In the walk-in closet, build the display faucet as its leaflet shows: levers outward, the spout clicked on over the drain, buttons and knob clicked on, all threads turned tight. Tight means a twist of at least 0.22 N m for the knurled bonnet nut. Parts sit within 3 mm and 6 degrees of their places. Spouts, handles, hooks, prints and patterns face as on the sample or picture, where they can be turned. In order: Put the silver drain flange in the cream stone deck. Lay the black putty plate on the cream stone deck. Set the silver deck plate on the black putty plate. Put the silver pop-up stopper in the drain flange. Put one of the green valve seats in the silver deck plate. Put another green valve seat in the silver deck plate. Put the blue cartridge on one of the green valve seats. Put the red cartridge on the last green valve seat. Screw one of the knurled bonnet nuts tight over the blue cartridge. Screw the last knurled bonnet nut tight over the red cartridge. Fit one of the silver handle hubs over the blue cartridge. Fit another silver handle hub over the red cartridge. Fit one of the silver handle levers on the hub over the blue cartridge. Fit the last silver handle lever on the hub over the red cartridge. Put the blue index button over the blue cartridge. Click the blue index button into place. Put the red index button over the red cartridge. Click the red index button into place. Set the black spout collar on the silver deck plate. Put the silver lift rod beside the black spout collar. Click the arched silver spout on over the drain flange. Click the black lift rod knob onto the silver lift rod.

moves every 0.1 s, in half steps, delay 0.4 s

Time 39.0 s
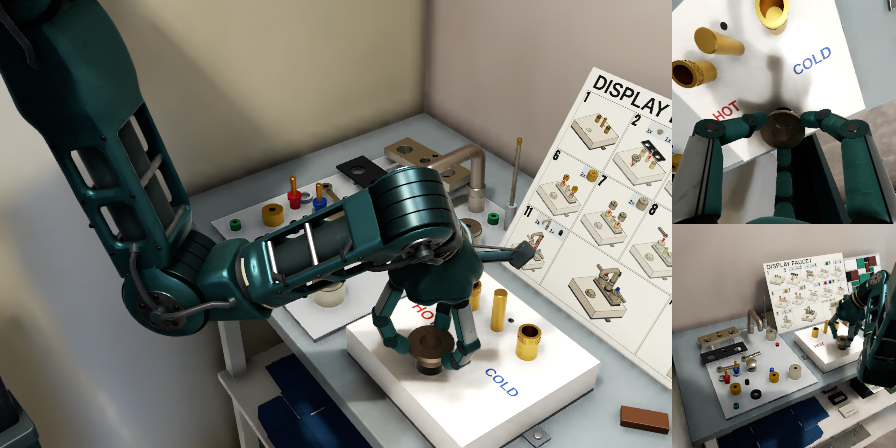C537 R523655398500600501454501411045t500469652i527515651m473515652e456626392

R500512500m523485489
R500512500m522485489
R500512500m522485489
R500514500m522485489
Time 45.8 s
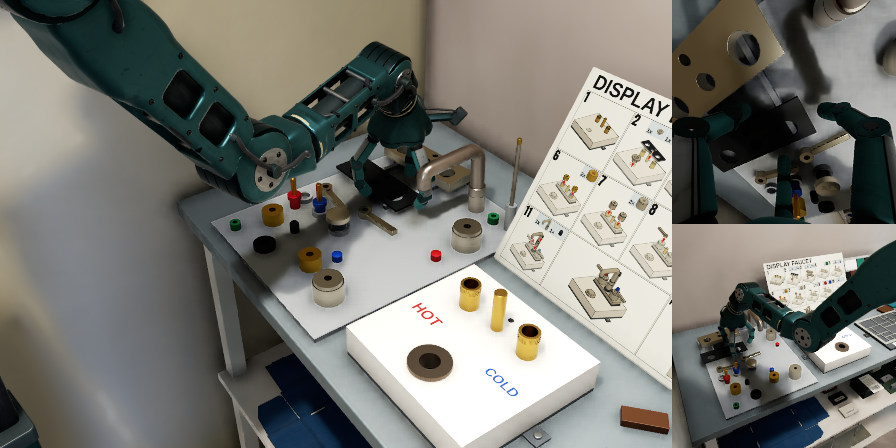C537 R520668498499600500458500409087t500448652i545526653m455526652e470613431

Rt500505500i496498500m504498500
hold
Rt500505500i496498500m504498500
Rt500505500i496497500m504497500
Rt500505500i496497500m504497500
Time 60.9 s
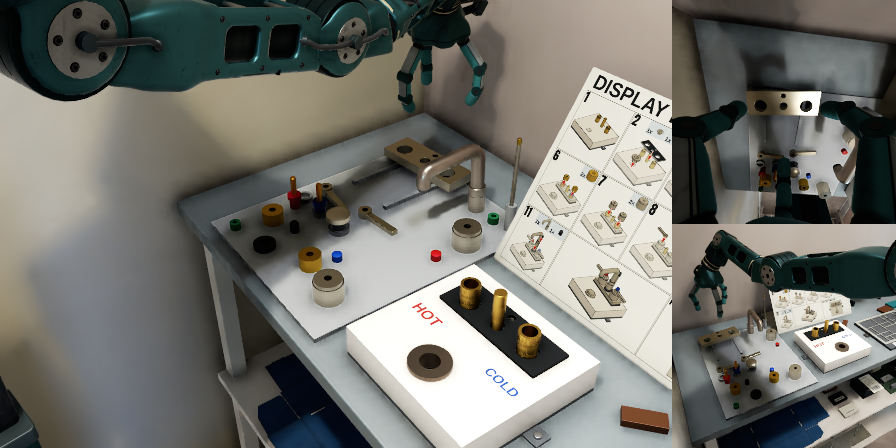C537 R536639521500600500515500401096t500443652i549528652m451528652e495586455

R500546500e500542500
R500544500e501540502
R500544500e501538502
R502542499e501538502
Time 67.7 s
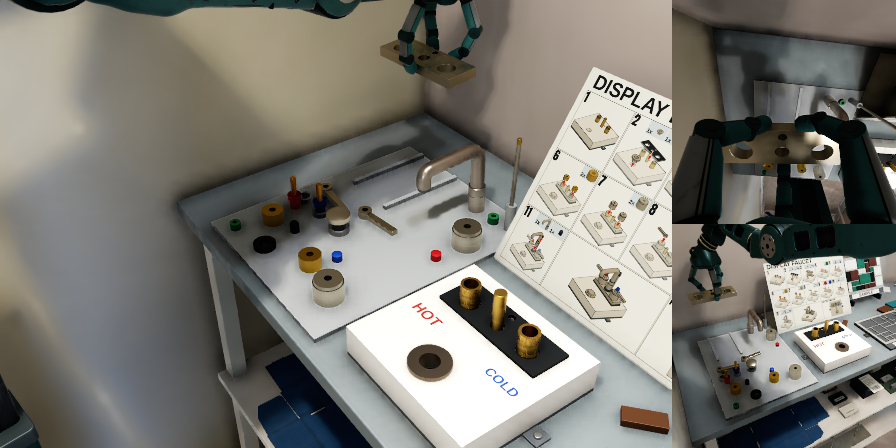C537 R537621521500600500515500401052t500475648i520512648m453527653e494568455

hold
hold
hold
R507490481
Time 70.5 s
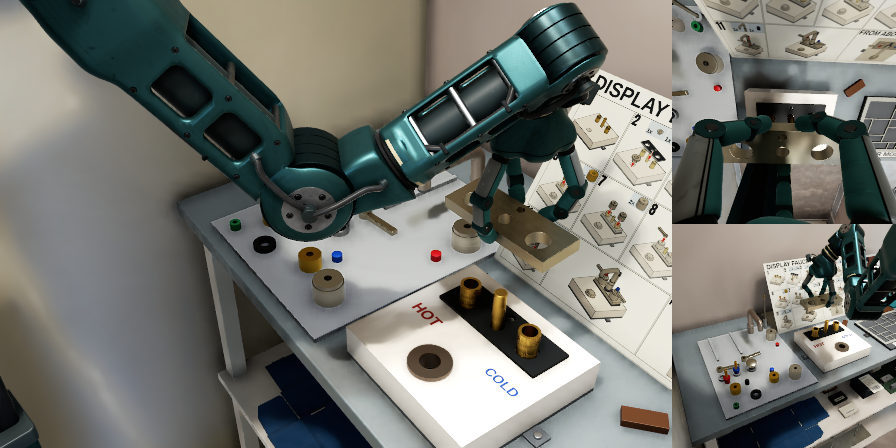C537 R551630421506600501509501400052t500475648i520512648m453527653e490602399

hold
hold
hold
hold
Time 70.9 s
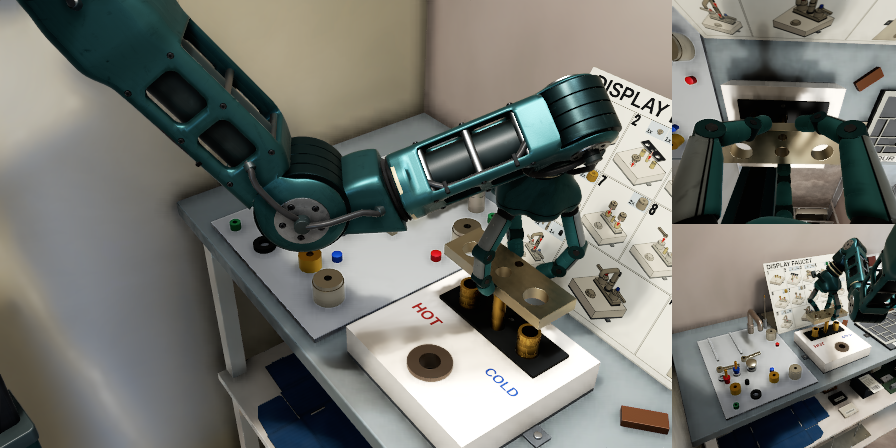C537 R550644415497600499508499400052t500475648i520512648m453527653e489603397

R500500500
hold
hold
R500502500
R502506499
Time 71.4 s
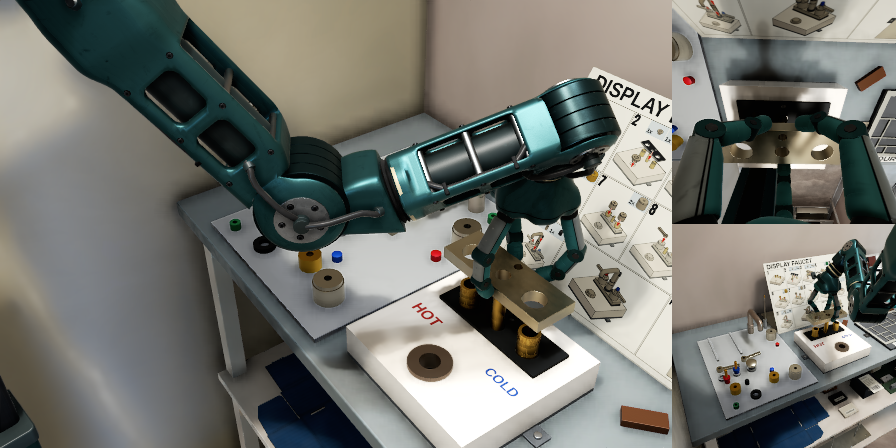C537 R550644416497600499508499400052t500475648i520512648m453527653e489603397

R502510499499500503500
R500510500
R500510500
R500512500
R500512500
R500510500
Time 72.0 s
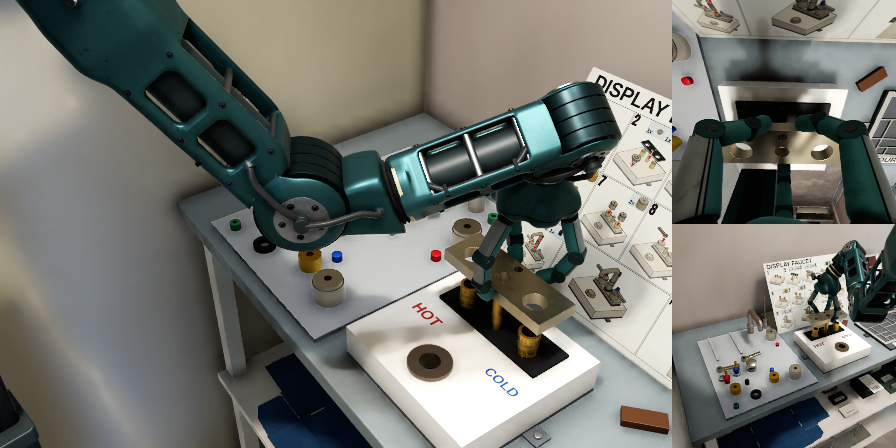C537 R551645415497600499508499400052t500475648i520512648m453527653e489603397

R500510500
R499512498
R497512499
R498510501
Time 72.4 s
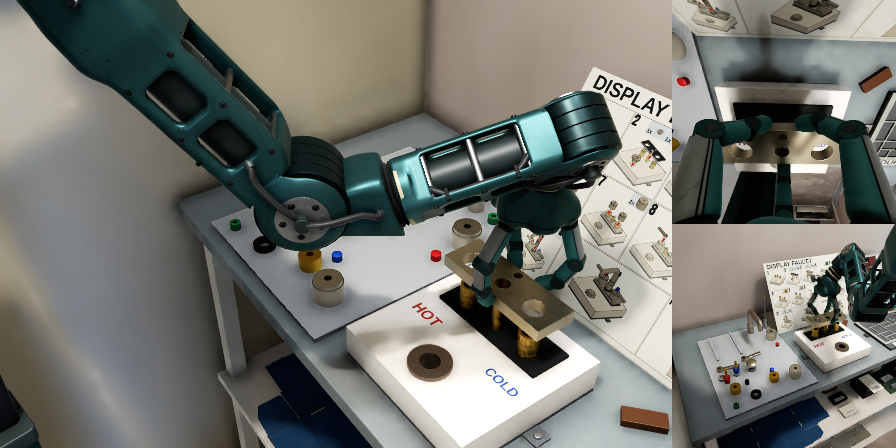C537 R551647415496600498508499400052t500475648i520512648m453527653e489603397

R500510500
R500512500
R500512500
R500512500
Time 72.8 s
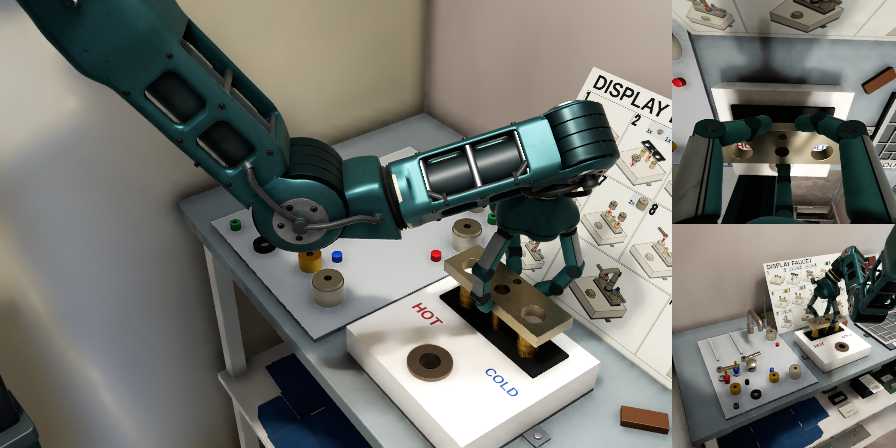C537 R551649415496600498508499400052t500475648i520512648m453527653e489603396

R500510500
R500510500
R500510500
R500512500
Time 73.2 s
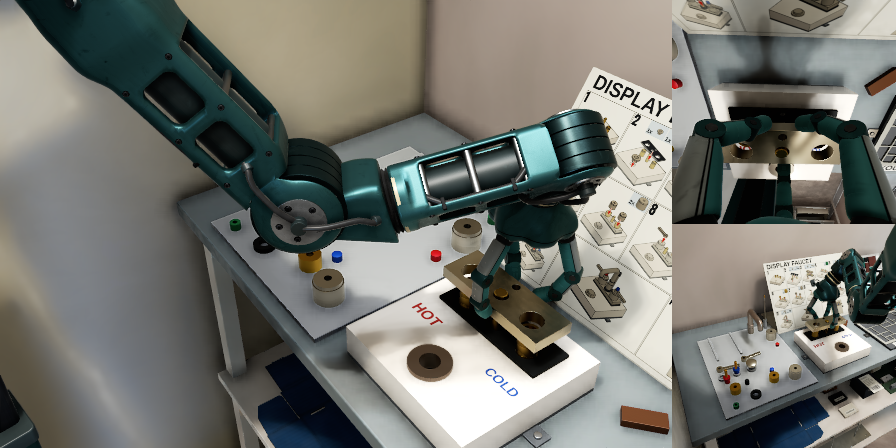C537 R551652415496600499508499400052t500475648i520512648m453527653e489604396

R500512500
R500512500
R500510500
R497510499
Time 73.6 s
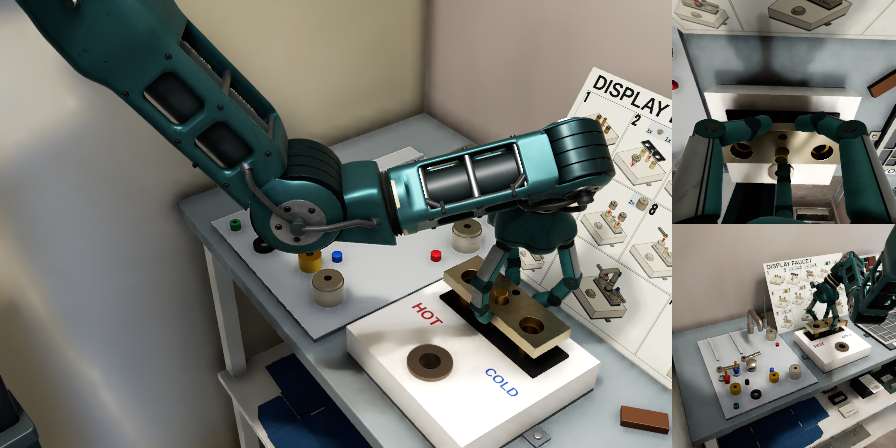C537 R551654415496600499508499400052t500475648i520512648m453527653e488604397

R500512500
R500512500
R500510500
R500510500
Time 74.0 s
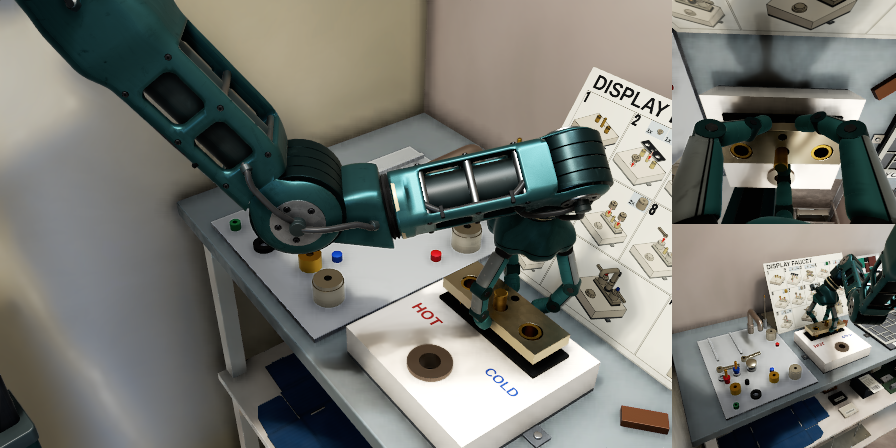C537 R551656415496600498508499400052t500475648i520512648m453527653e488604397

R500510500
hold
hold
hold
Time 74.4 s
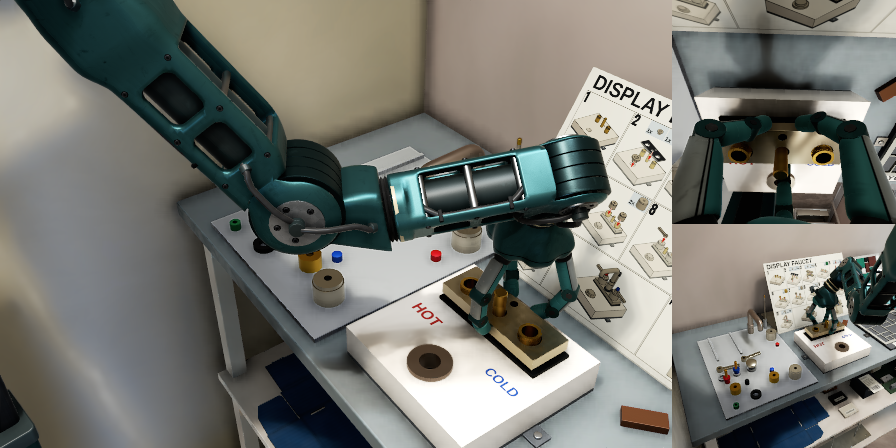C537 R551659415496600498508499400052t500475648i520512648m453527653e488604397

Rt500511495i479488487m549472479
Rt500497501i495497498m532481492
Rt500480504i516509504m511494499
Rt500475505i524514505m503499500
Rt500475503i526515503
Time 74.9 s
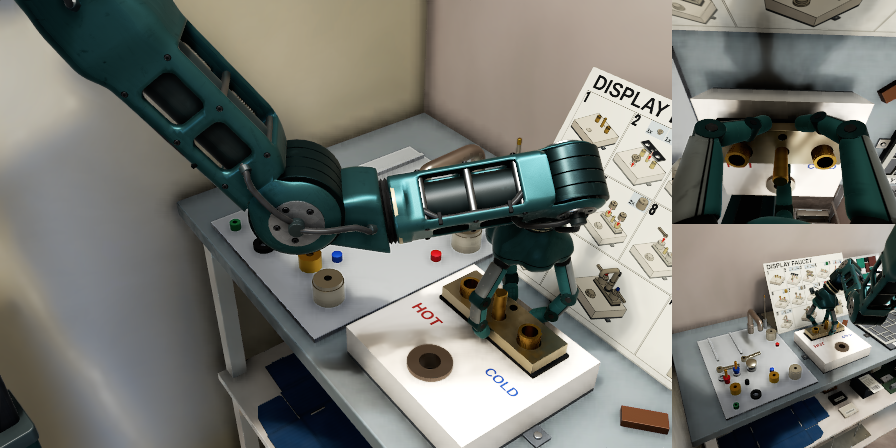C537 R551660415496600498508499400052t500475648i520512648m453527653e488604397

Rt500488501i516509501m502499500
Rt500497500i505503500m503498500
Rt500502500i499500500
Rm504497499
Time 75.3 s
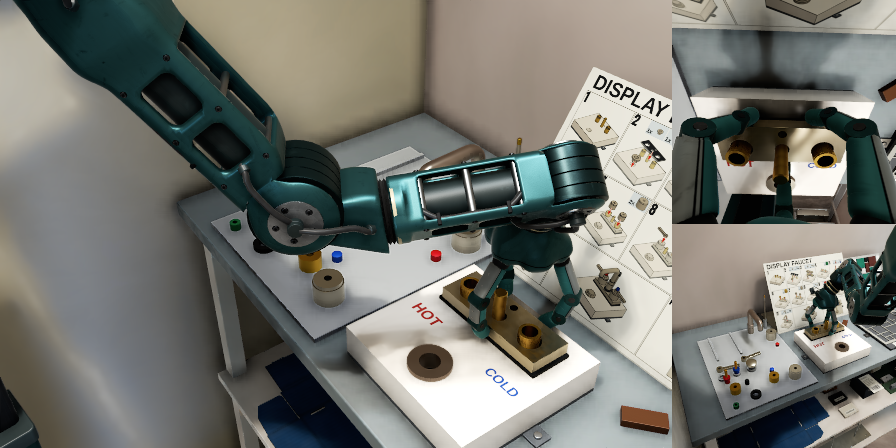C537 R550660415496600498508499400078t500454652i537521652m454527653e488604396

Rm505497499
hold
Rm506497499
hold
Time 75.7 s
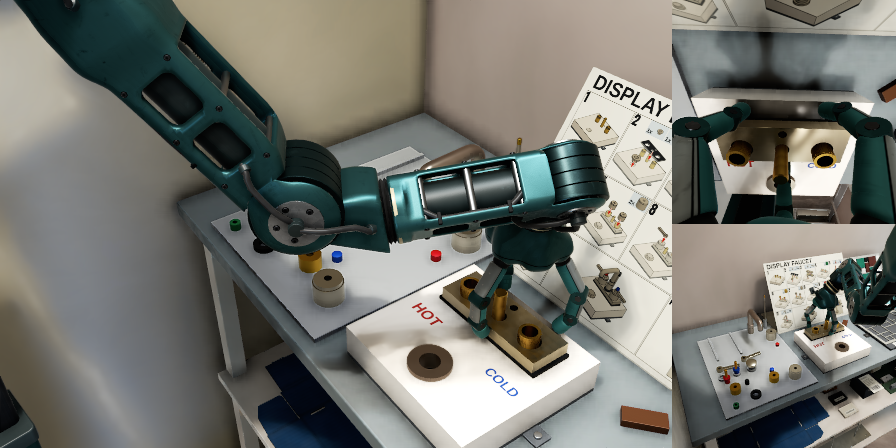C537 R550660415496600498508499400090t500448653i546526653m453527653e488604396

R501500502m506496500
R501498502m507496500
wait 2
R503500501m507496499
hold
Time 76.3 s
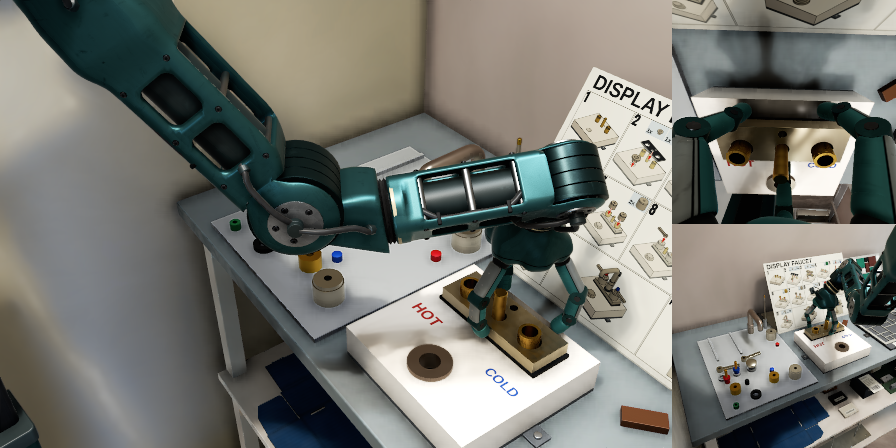C537 R550659415496600498508499400088t500448653i545526653m454527652e488604396

Rm508496499
hold
R502490503t500506500i495497500m502499500
R502470506499502498500t500511500i490494500m501500500
R493456522t500512500i490494500
R473454544500504500500t500512500i490494500m499500500
R457462566500506500500t500503499i496498499m505497500
R445472581500508500500t500514496i482489494m523487496
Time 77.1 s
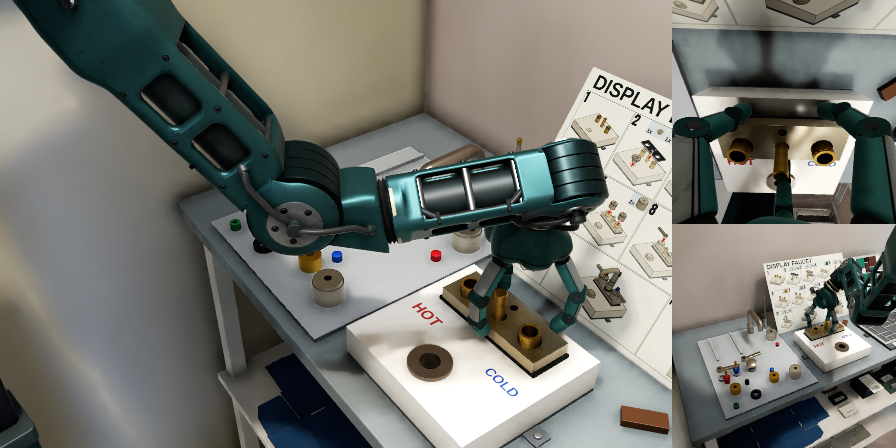C537 R550658415496600498508499400086t500450653i544526653m454526652e488604396

R439482590502508499500t500504500i497498500m504498500
R438490591502508499500i498499501m503498500
R435496588500508500500m501499502
R431498585500508500500m504498501
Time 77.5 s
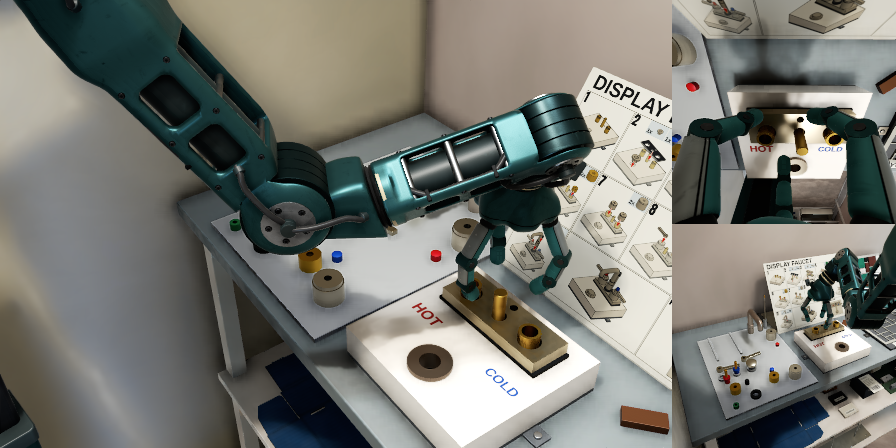C537 R546649423497600498505499400068t500463653i533519652m455526652e484606400

R429502585502508499500m504498500
R428504583502508499500m505497500
R425506580502510499500m504498500
R423510576502510499500
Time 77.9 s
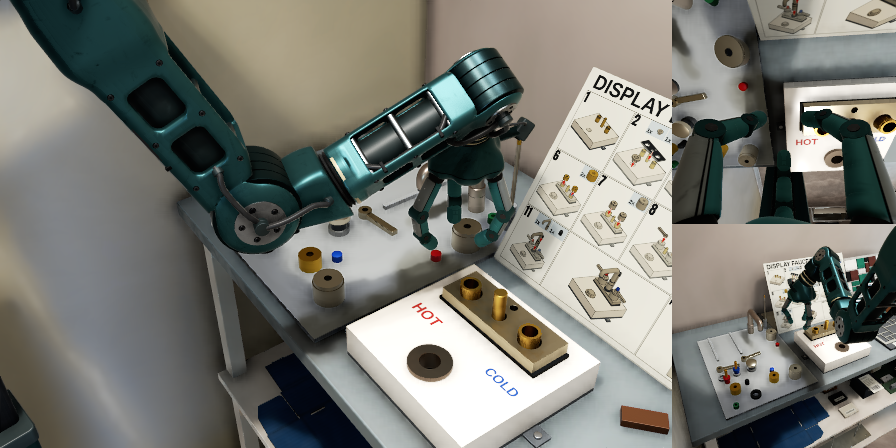C537 R533646441498600498499498400053t500468652i528516652m465520652e475611406

R422516575502508499500
R421524573502508499500
R426536565502508499500
R432550554502506499500
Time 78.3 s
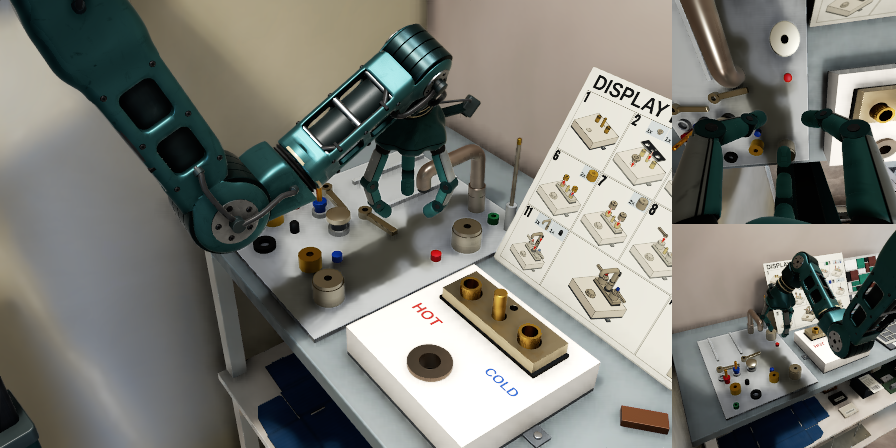C537 R518646458499600499493499400049t500467652i528516652m471517653e465614410

R452556536502506499500
R474554519
R491540508
hold
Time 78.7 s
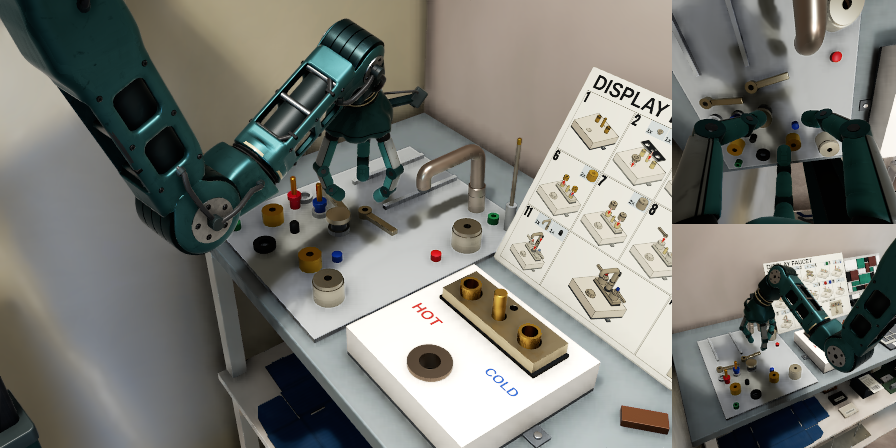C537 R503650473500600499487499401049t500467652i528516652m472516653e456615412

hold
hold
hold
hold
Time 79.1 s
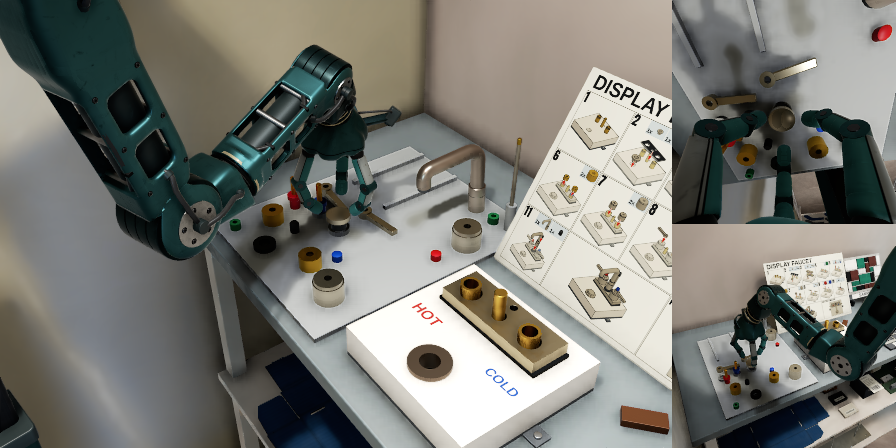C537 R496660478500600500484500401048t500467652i528516652m472516653e452616410

R500514500
R500526500
R500530500
R500526500501500502500
R501518502
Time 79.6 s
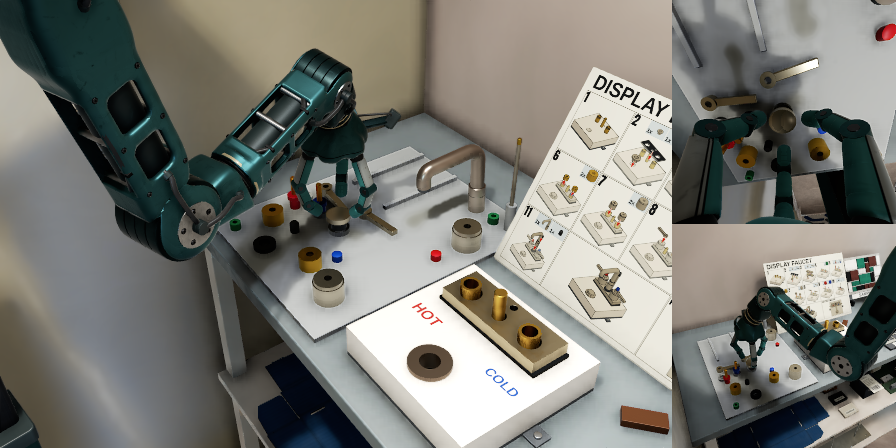C537 R496661478500600500484500401048t500467652i528516652m472516653e452616410

hold
hold
Rt500503500i498499500m503498500
Rt500505500i496498500m505497500
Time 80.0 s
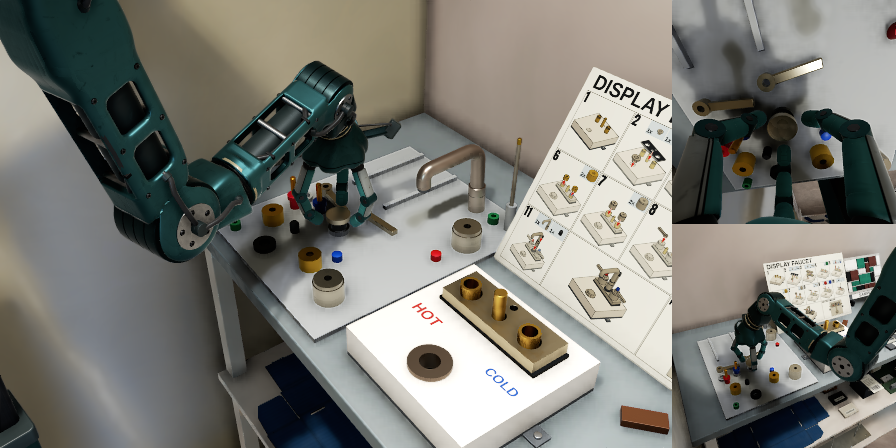C537 R496666478500600500484500401048t500467652i528516652m472516653e452617410

Rt500505500
Rt500505500i496498500m505497500
Rt500505500i496498500m505497500
Rt500505500i496498500m505497500
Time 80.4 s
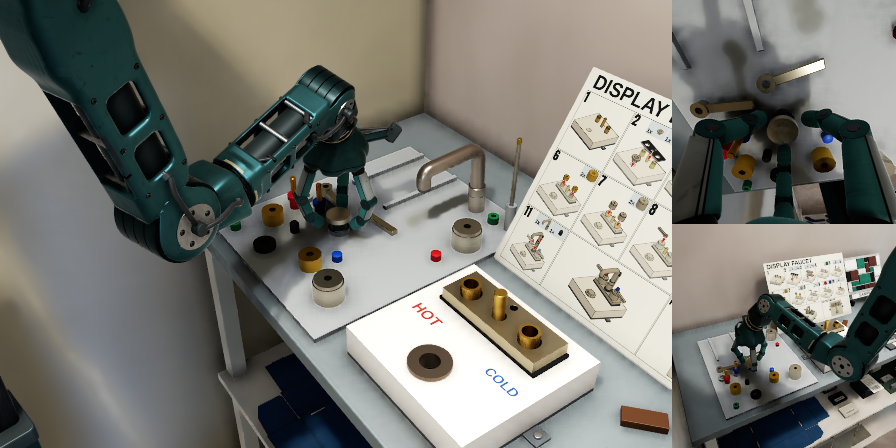C537 R496666478500600500484500401046t500469652i527516652m473516653e452617410

Rt500500499i496498501m500500499
Rt500504498i496498498m506497497
Rt500512495i487493494m515491493
Rt500516494i483490491m520488491
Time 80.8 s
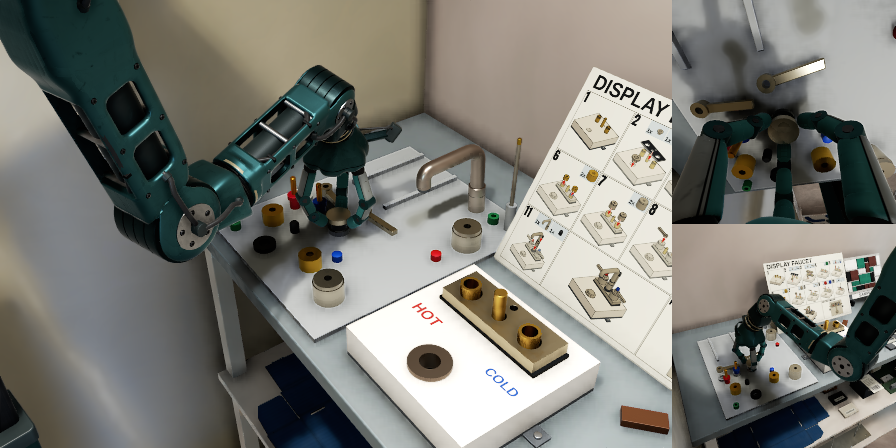C537 R496666478500600500484500401035t500474653i523513652m477513653e452617410

Ri484491492m519489491
hold
hold
R501480497
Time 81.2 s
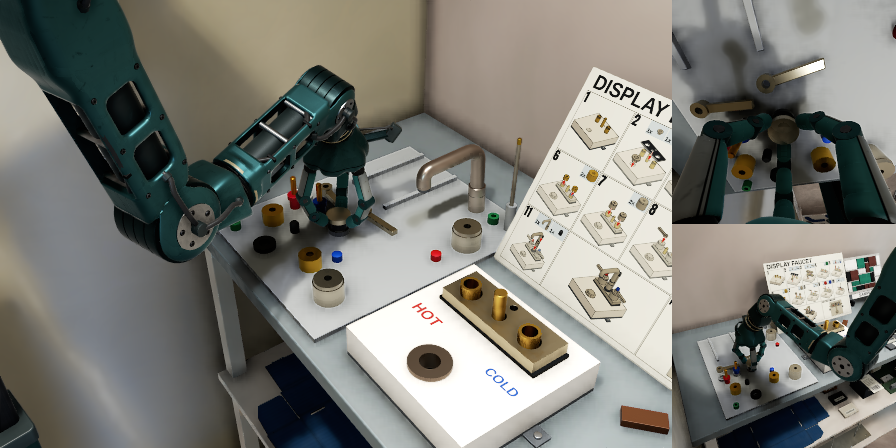C537 R496666478500600500484500401033t500475652i521512652m479512652e452617410

R505458492
R515446476500502500500
R527448456
R539454432498504501500t500516493i482489490m520488489
R546464417t500518492i480488489m522486488
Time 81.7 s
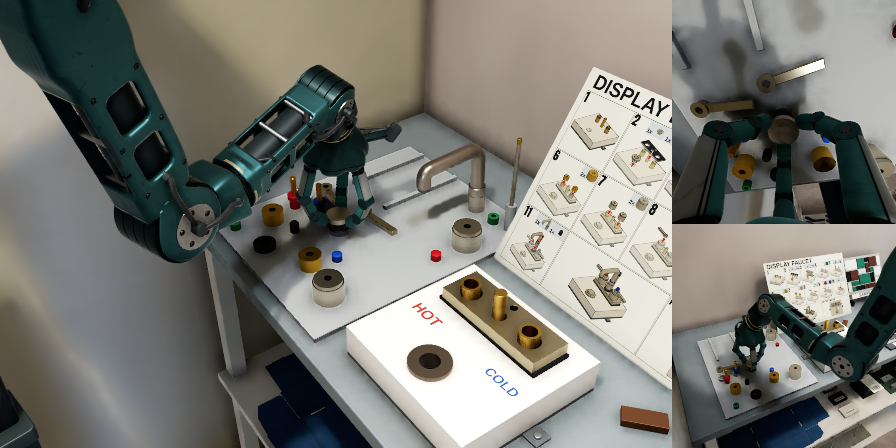C537 R496665478500600500484500401032t500475652i521512652m479512652e452617410

R550474408500504500500t500520491i478487487m525485486
R546482406m525485486
R543488401497504499500m524485486
R539492398497504499500m524485486
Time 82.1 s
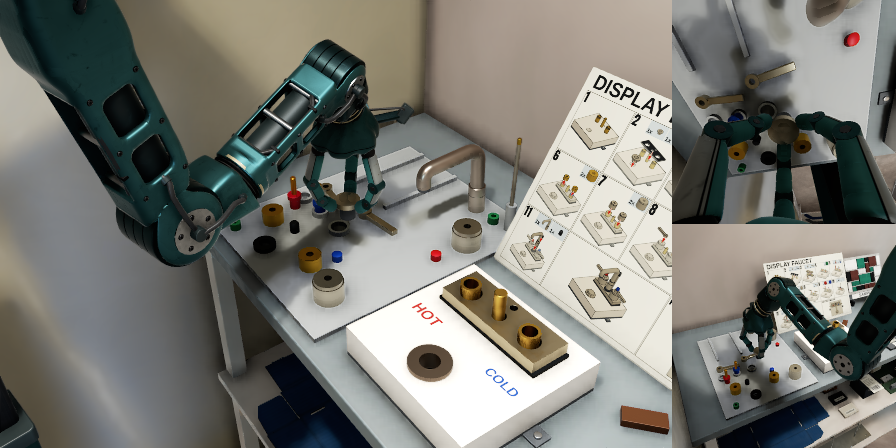C537 R501654470500600501482500402032t500475652i521512652m479512652e453617408

R536496398t500518492i480488489m522486488
R534498399500504500500t500516493i482489491m520487489
R530500397t500518492i480488489m522486488
R528500396498504501500t500517493i482489491m520487489
